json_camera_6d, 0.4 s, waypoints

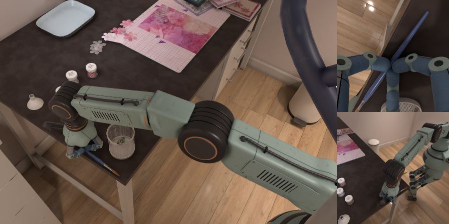R -263 116 912, -8 57 82, 57 -64 51, 4, tips 0 -13 132, 7 4 133, -7 4 133. Camera 1685, 8 -58 -81
{"arm": {"position": [-0.263, 0.116, 0.912], "rotation": [-0.816, -0.507, 0.280, 0.574, -0.644, 0.507], "gripper": 0.004, "thumb": [0.000, -0.013, 0.132], "index": [0.007, 0.004, 0.133], "middle": [-0.007, 0.004, 0.133]}}

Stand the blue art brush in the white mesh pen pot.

{"arm": {"position": [-0.267, 0.112, 0.896], "rotation": [-0.833, -0.508, 0.219, 0.540, -0.660, 0.522], "gripper": 0.000, "thumb": [0.000, -0.009, 0.130], "index": [0.003, 0.002, 0.129], "middle": [-0.003, 0.002, 0.129]}}
